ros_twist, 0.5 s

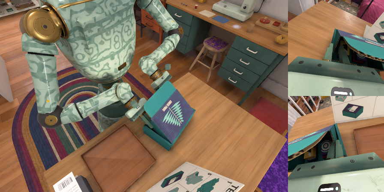R 446 -128 100, 85 0 -53, -6 -99 -10, 2. L 434 76 114, 85 1 -53, 4 -100 5, 20. Base. Camera 630 -404 746, -39 47 -79, 77 63 0

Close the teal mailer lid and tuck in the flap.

right_twist: {linear: {x: 0.000, y: 0.000, z: 0.000}, angular: {x: 0.00, y: 0.00, z: 0.00}}
right_gripper: {position: 0.000}
left_twist: {linear: {x: -0.049, y: 0.089, z: 0.054}, angular: {x: -0.31, y: 0.44, z: -0.13}}
left_gripper: {position: 0.020}
cmd_vel: {linear: {x: 0.000, y: 0.000}, angular: {z: 0.000}}
